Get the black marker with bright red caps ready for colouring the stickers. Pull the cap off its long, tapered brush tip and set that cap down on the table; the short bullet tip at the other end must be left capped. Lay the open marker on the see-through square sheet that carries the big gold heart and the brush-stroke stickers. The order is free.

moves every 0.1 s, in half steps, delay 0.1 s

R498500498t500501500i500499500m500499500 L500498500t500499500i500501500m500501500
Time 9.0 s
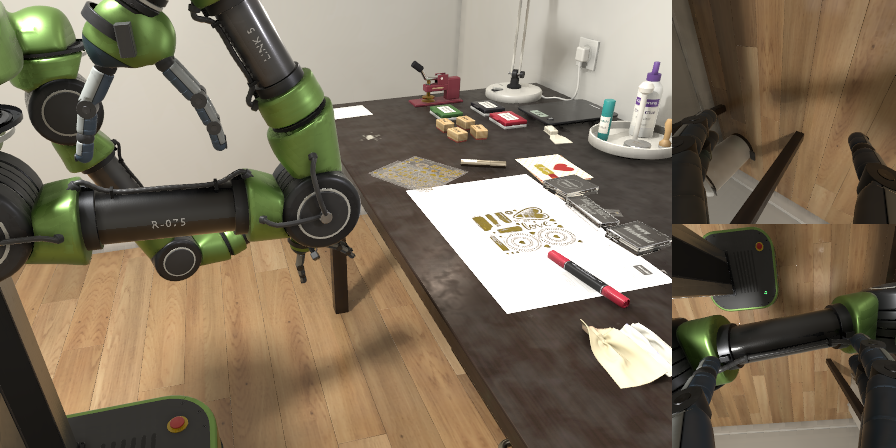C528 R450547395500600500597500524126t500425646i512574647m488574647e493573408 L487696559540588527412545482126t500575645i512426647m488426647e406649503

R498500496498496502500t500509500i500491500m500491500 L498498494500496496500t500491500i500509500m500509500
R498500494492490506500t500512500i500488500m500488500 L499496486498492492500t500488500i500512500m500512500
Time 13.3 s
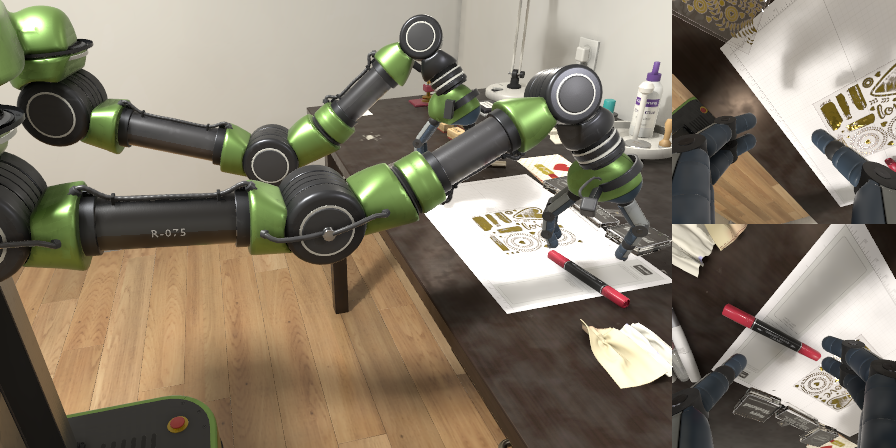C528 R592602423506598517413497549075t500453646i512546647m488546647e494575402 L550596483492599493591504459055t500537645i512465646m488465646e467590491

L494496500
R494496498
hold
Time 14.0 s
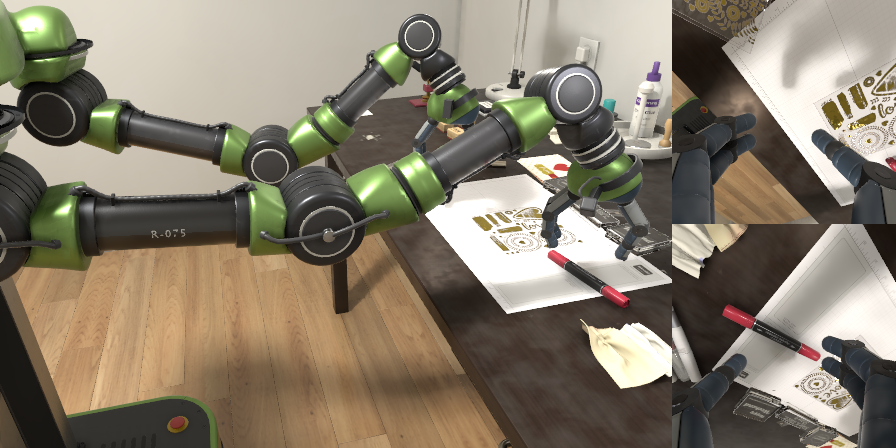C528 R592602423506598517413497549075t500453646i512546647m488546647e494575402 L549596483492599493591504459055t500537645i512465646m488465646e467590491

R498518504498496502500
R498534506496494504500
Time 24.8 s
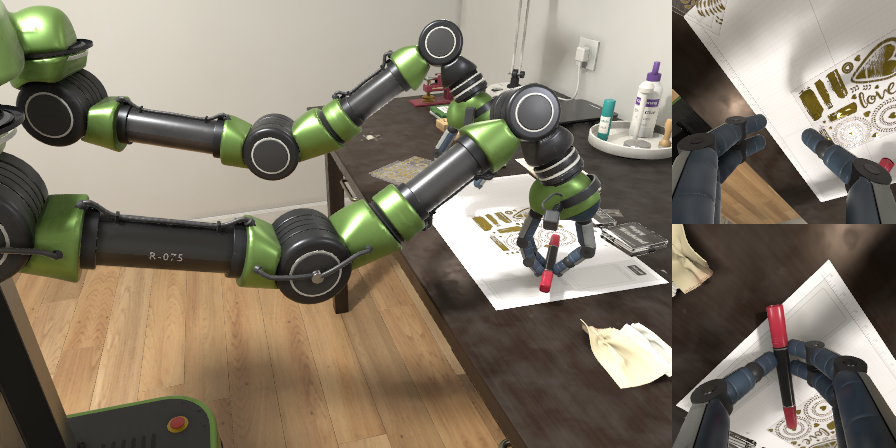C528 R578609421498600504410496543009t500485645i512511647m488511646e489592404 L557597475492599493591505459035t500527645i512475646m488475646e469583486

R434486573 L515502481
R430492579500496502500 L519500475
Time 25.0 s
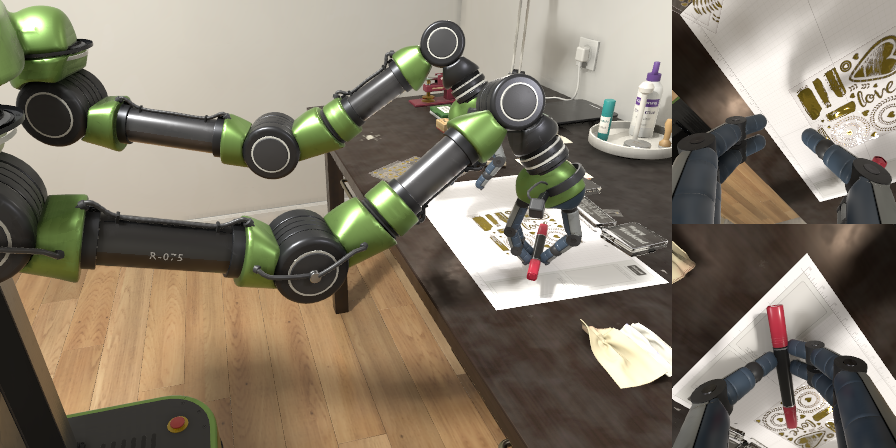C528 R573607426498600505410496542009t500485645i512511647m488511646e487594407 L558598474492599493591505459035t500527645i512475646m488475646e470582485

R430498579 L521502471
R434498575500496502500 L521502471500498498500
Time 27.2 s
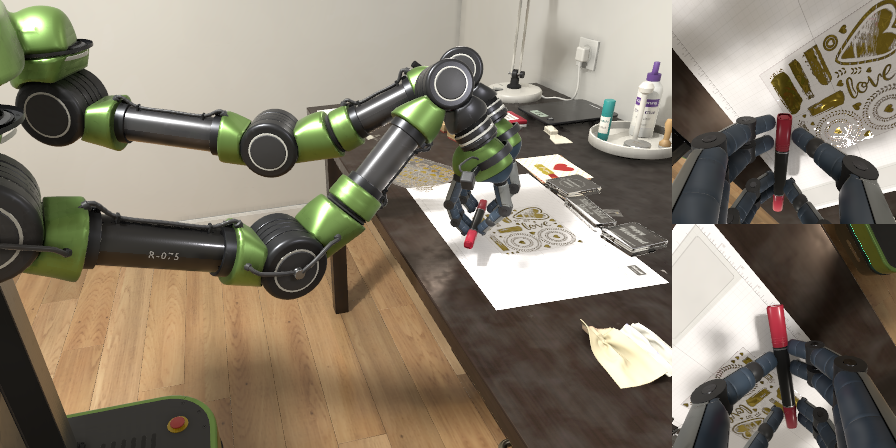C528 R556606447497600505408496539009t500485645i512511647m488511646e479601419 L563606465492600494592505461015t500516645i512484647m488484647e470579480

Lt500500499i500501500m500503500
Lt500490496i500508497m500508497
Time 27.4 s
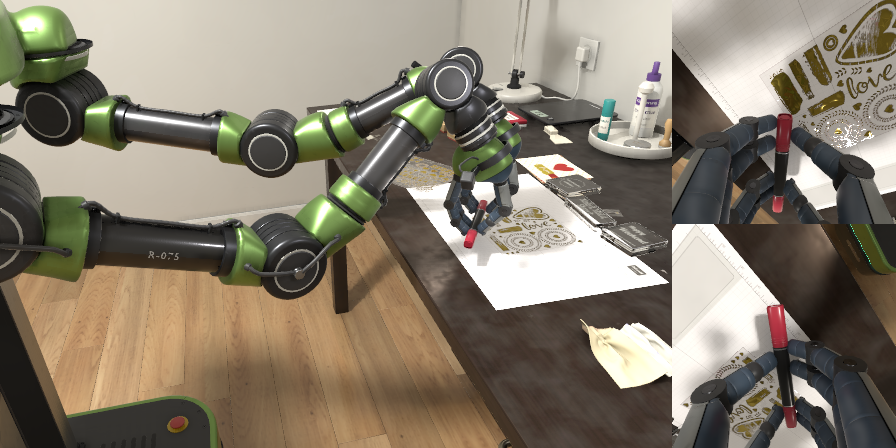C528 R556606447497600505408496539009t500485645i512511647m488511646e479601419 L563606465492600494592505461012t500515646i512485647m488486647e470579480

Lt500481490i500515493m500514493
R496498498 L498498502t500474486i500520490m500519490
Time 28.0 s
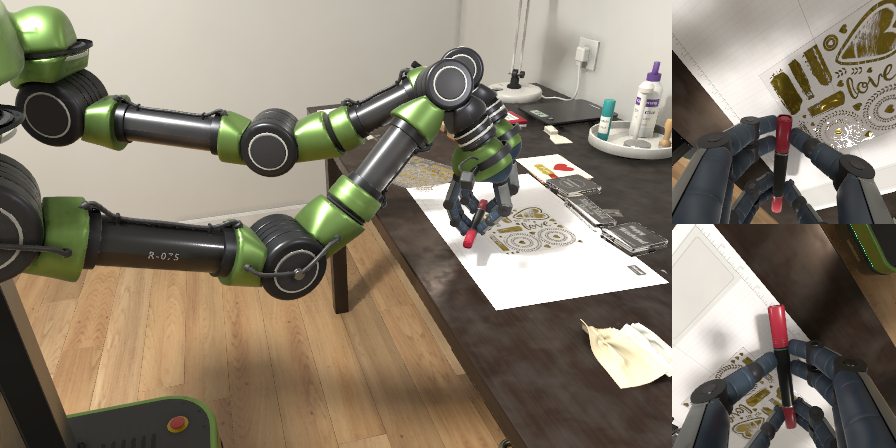C528 R555606447498600505408496539009t500486644i512511647m488511647e479601419 L564606465492599494592505461009t500512644i512487646m488487646e470579480

R489498479 L505498522
R489498481 L505498520
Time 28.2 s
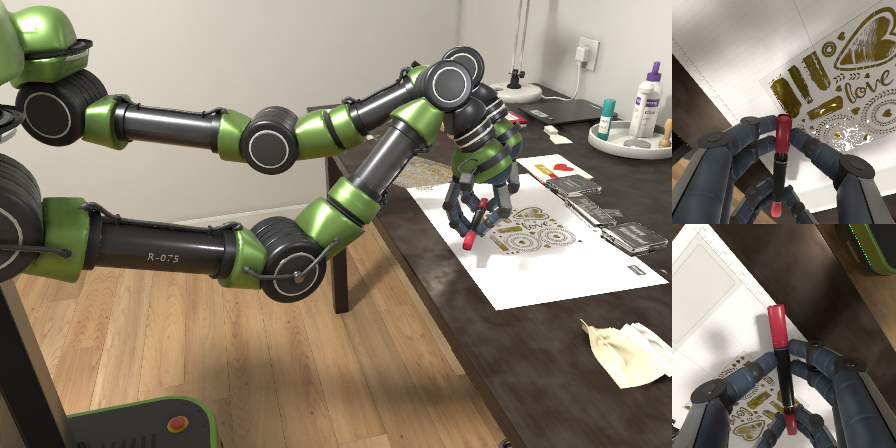C528 R555606445497600505408496539009t500486644i512511647m488512647e479602418 L564606467492599494592505461009t500512644i512487647m488487646e470578481

R491498482 L505498518
R493498484 L503498514
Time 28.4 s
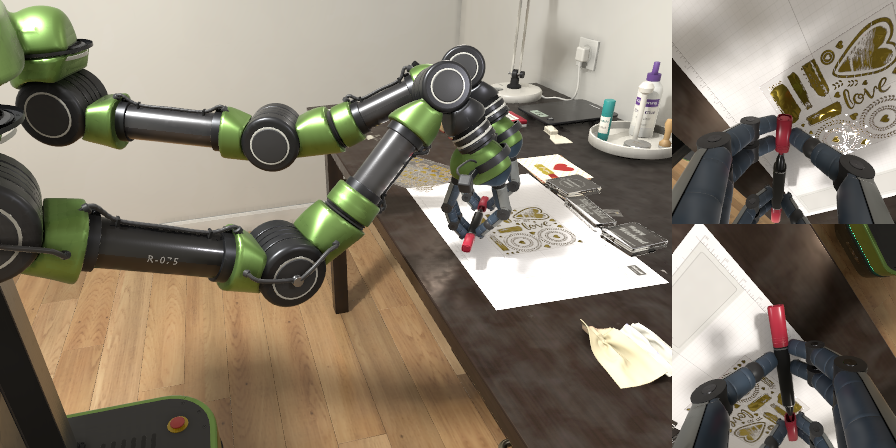C528 R554606444498600505408496539009t500486644i512511647m488512647e479603417 L565606469492600494592505461009t500512644i512487647m488487646e471577482

R495498488 L501498510
hold
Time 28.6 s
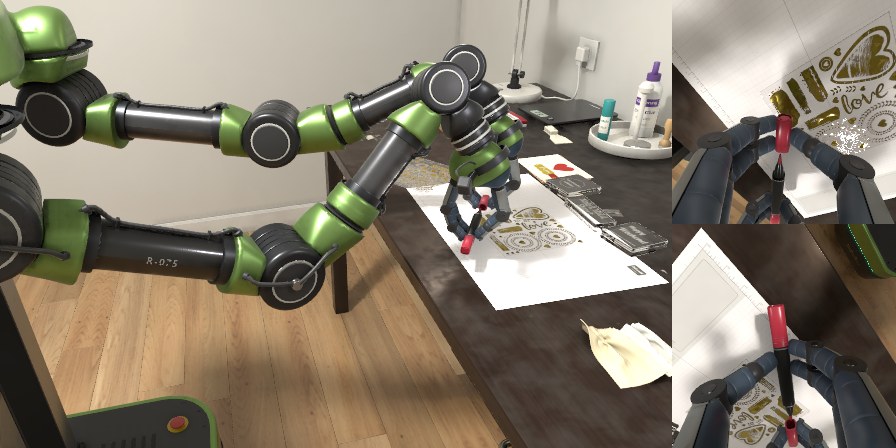C528 R553606442497600505408496539009t500486644i512511647m488512647e479604416 L566606470492599494592505461009t500512644i512487647m488487646e471575483

R496498496 L498498504
hold
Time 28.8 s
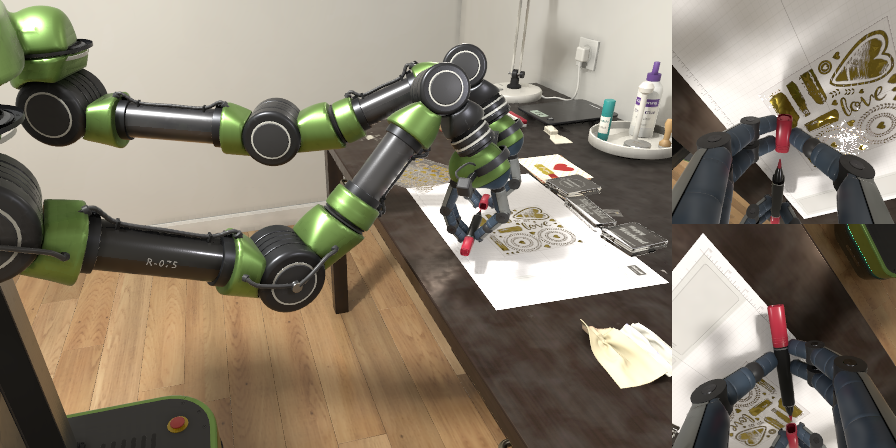C528 R553606441497600505408496539009t500486644i512511647m488512647e479604416 L566606471492599494592505461009t500512644i512487647m488487646e471575483

Ri500479490
R498498500
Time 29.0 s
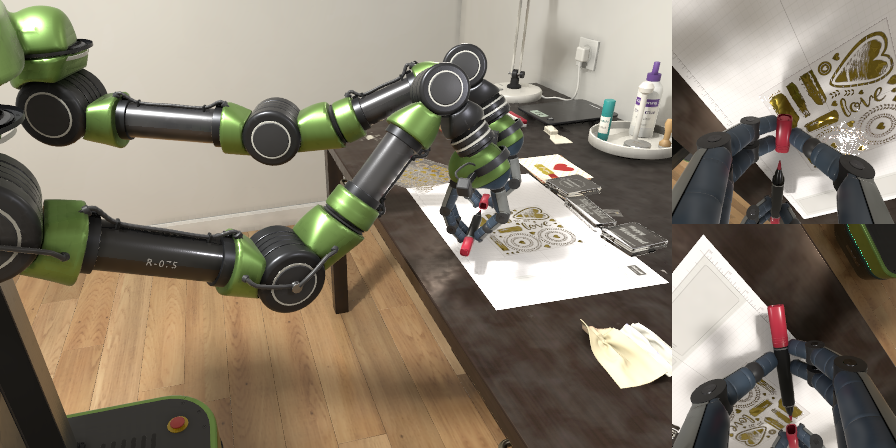C528 R553606441497600505408496539009t500486644i512511647m488512647e479604416 L566606471492600494592505461009t500512644i512487647m488487646e471575483

hold
R502498504 L490498501
R510498508500498500500 L480498505
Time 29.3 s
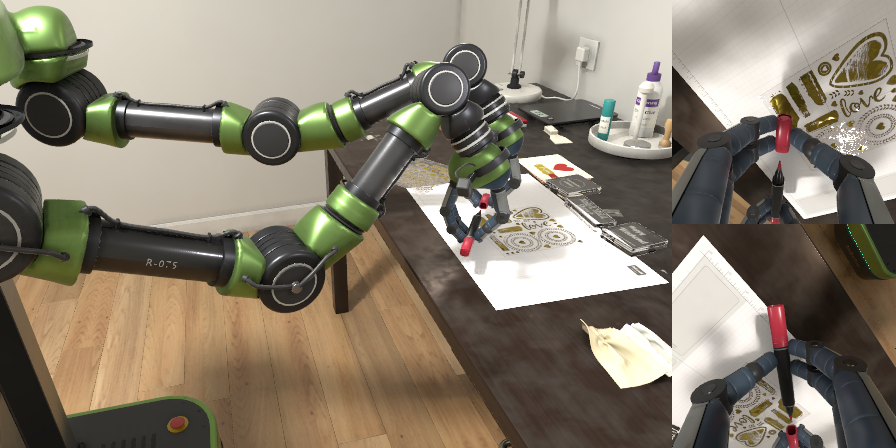C528 R553606441497600505408496539009t500486644i512511647m488512647e479604416 L566606471492600494592505461009t500512644i512487647m488487646e471575483

R521498519500496500500 L459498510
R537498530500492500500 L439498517t500478489i500520491m500520491
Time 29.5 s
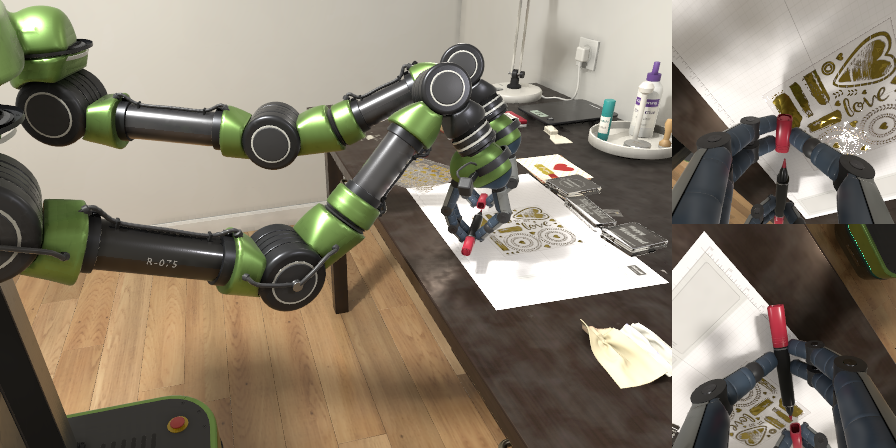C528 R554606442497600505408496539009t500486644i512511647m488512647e479604416 L564606472492600494592504461009t500512644i512487647m488487646e471577483

R548498540498490500500 L417500524
R560498549498488500500 L400500529
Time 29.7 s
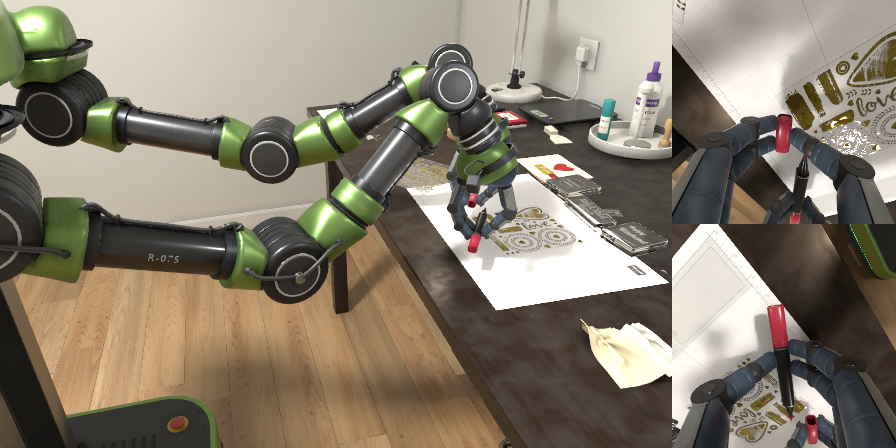C528 R558606445497600504407495537009t500486644i512511647m488512647e480601417 L559606473493600494592504461009t500513644i512487647m488487646e469584484

R565500553498486498500 L392502531
R567506555498486498500 L390508531
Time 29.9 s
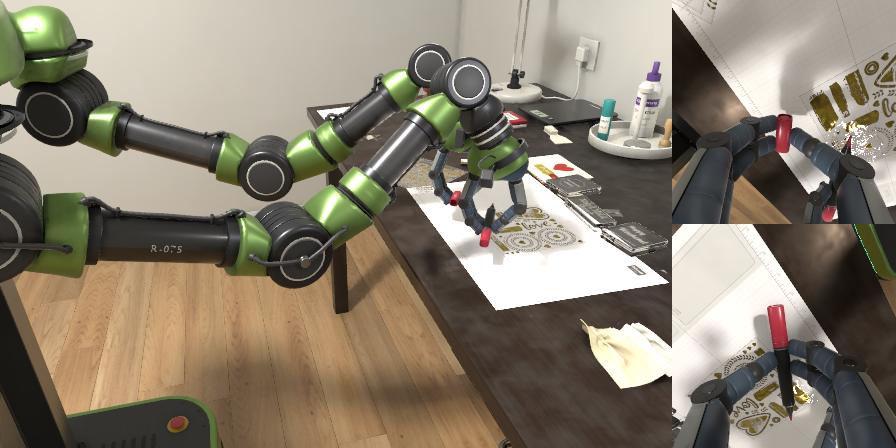C528 R563606449496600503406495534009t500486644i512511647m488512647e482596419 L551606476493600494592504461009t500513644i512487647m488487646e466593485

R564514551500488498500 L398516529
R554522545500490498500 L411524526
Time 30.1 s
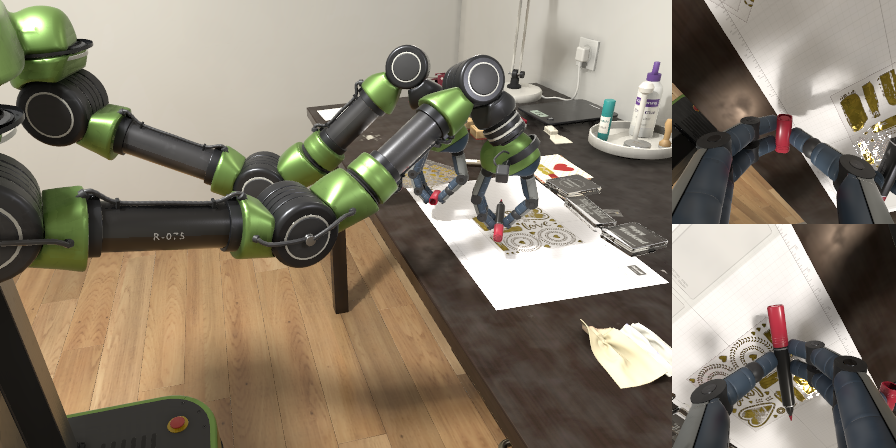C528 R569607453496600502405496530009t500486644i512511647m488512647e484588420 L542607478494600494592503461009t500513644i512487647m488487646e462602487

R540530534500492498500 L431530519
R525532523500494498500 L453534512
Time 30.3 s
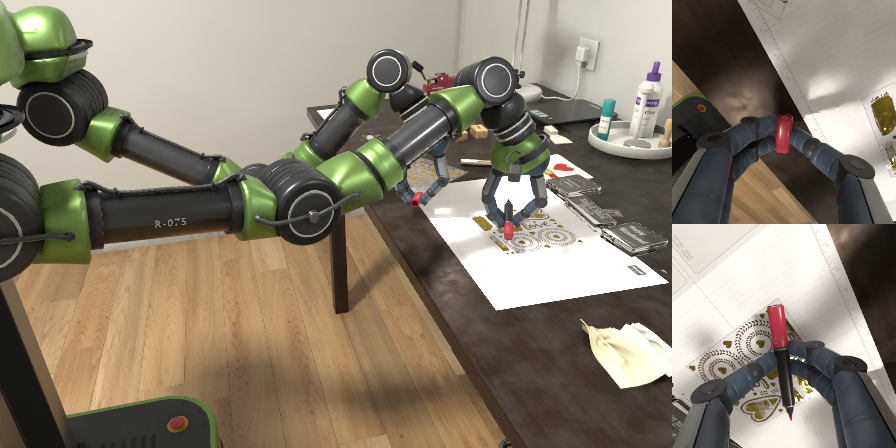C528 R574609457496600502404495527009t500486644i512511647m488512647e485580422 L535609481494600494592504461009t500513644i512487647m488487646e459609488

R511532513 L474532507
R504526504 L488526503
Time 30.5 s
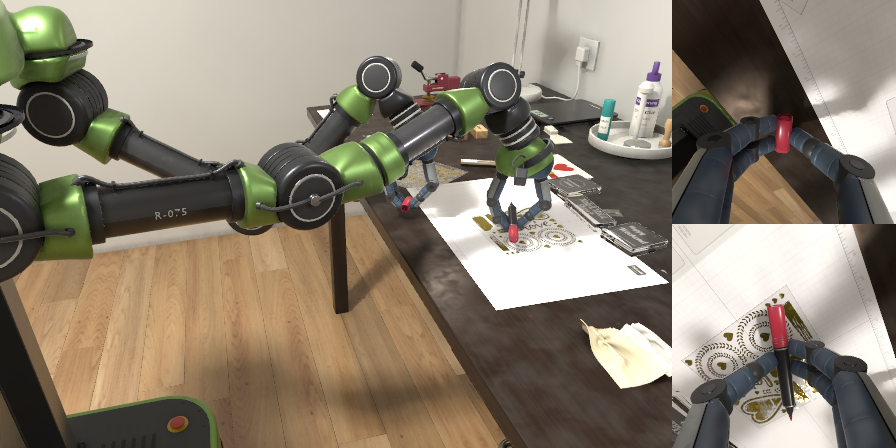C528 R576612459496600502403496525009t500486644i512511647m488512647e486574422 L531612482493600494592504461009t500513644i512487647m488487646e456613489

R500518500t500512495i500489495m500490496 L496516500t500489496i500510496m500510496
Rt500499500i500499500m500499500 L498510500t500501500i500501500m500501500
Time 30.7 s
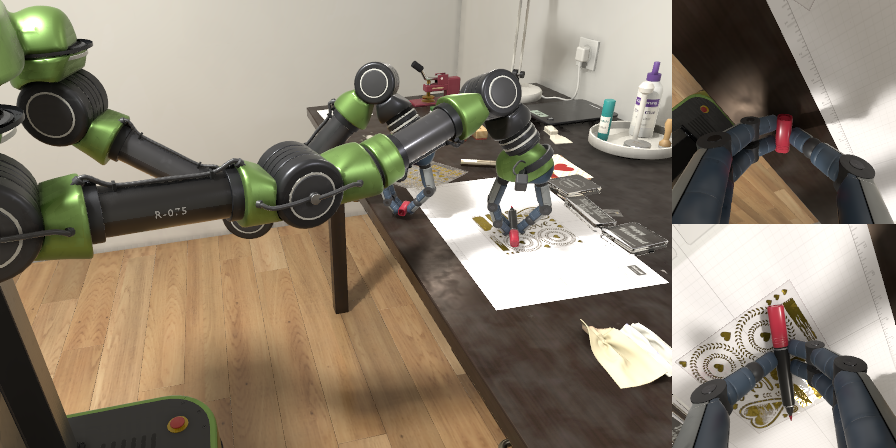C528 R576614459496600502403496525009t500486644i512511647m488512647e486574423 L531614482493600494592504461009t500513644i512487647m488487646e454615489

Rt500499500i500501500m500501500 Lt500501500i500499500m500499500
R496500498t500498500i500503500m500503500 Lt500502500i500497500m500497500
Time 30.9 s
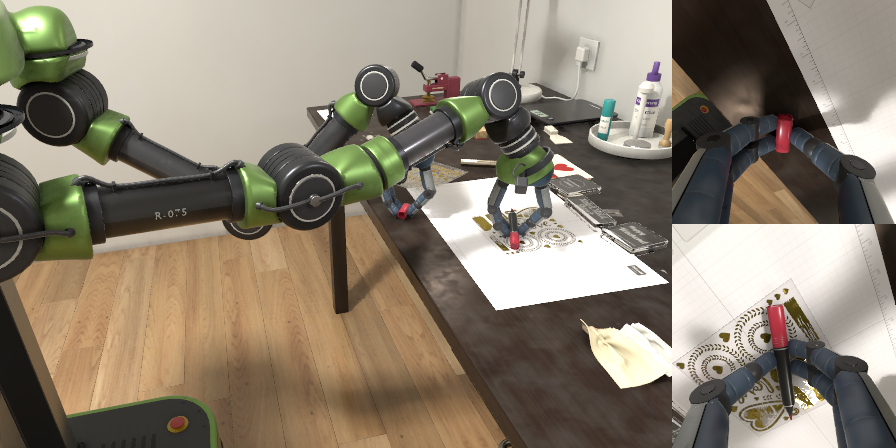C528 R576615459496600502403496525012t500484645i512512647m488512647e486574423 L531615482492600494592505461012t500515645i512486647m488486647e454616489

Rt500497500i500504500m500504500 Lt500502500i500496500m500496500
Rt500492500i500511499m500510499 Lt500508500i500491500m500492500
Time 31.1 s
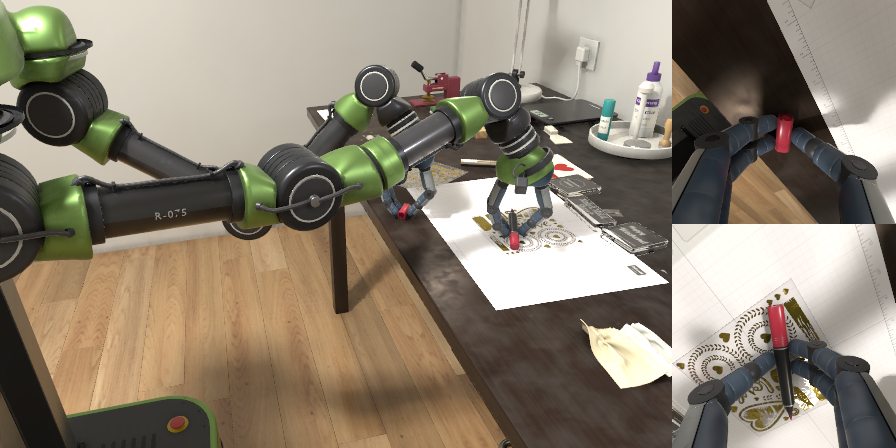C528 R576615459496600502403496525015t500483645i512514647m488514647e486575423 L531615482492600494592505461014t500516645i512485647m488484647e454616489

Rt500492500 Lt500511500i500489500m500492500
Rt500496501m500507500 Lt500512501
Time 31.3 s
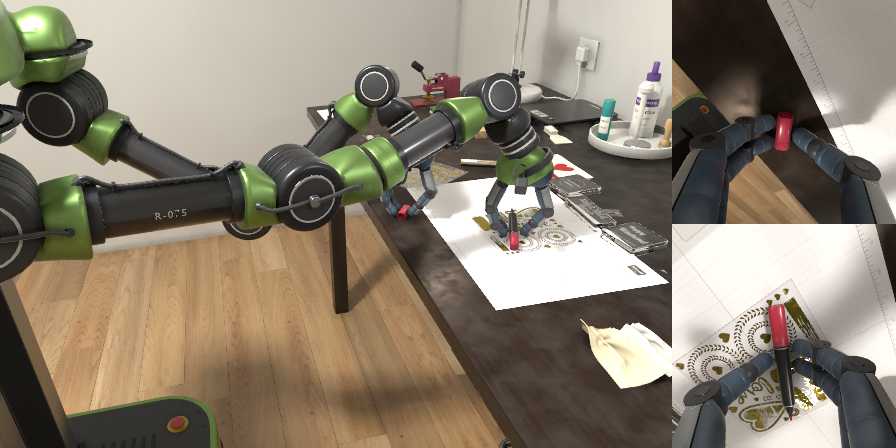C528 R576615459496600502403496525024t500478645i512519647m488519647e486575423 L531615482492600494592505461022t500519645i512480647m488480647e454616489

Lt500509501i500497500
Lt500507501i500501500
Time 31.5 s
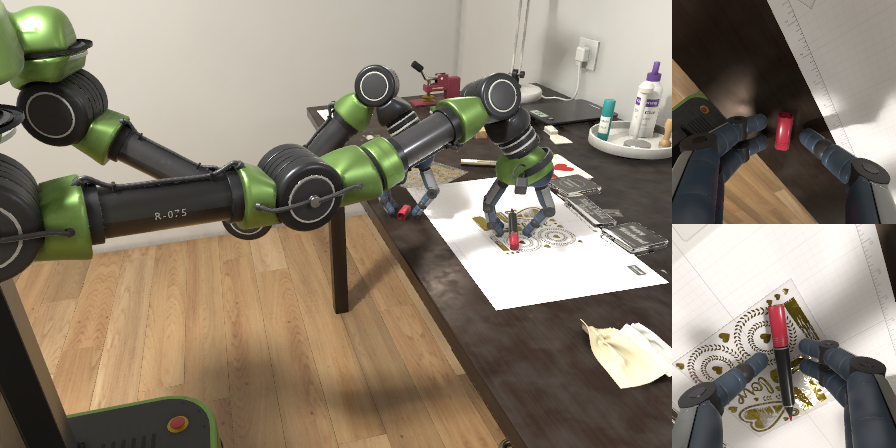C528 R576615459496600502403496525031t500475645i512523646m488523647e486575423 L531615482492600494592505461033t500526645i512474647m488476647e454616489

Rt500499500
R496500496
Lt500502501
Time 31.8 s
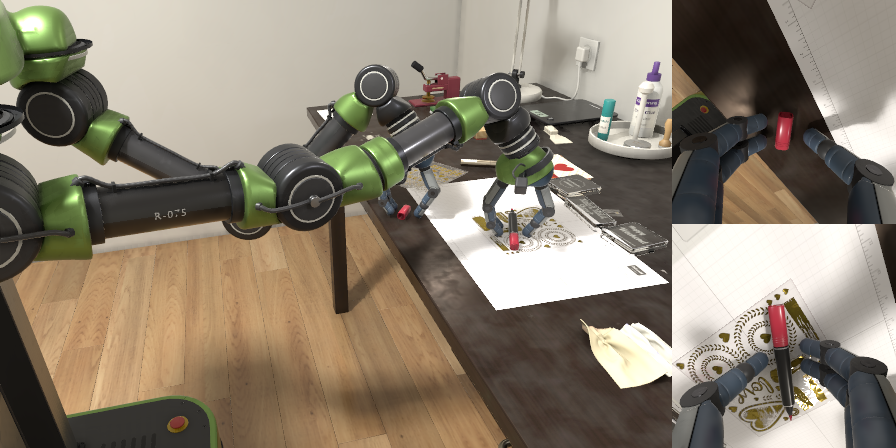C528 R576615459497600502403496525032t500475646i512524646m488524647e486575423 L531615482493600494592504461036t500529645i512476647m488476647e454616489

Lt500501501
Lt500500501
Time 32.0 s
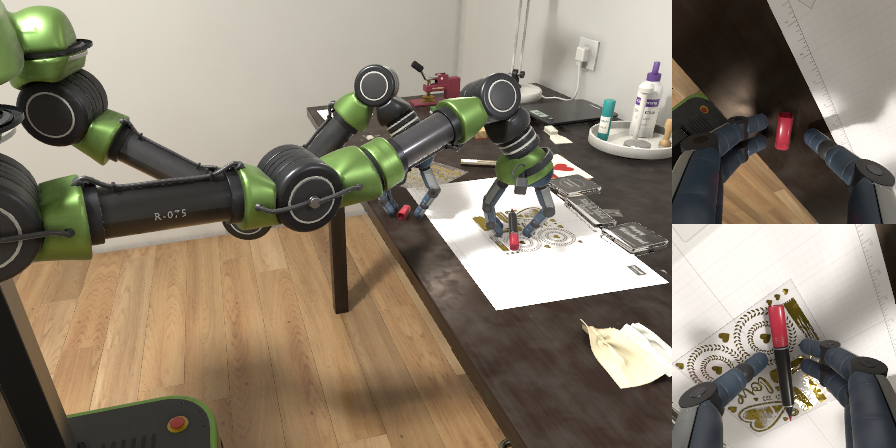C528 R576615459497600502403496525032t500475645i512524646m488524647e486575422 L531615482493600494592504461036t500529645i512476647m488476647e454616489

hold
Lt500499500
R496498500 L498500498t500499500
R496488500 L498492500t500498500
R496476498t500495500i500504500m500504500 L496480500t500504500i500495500m500495500
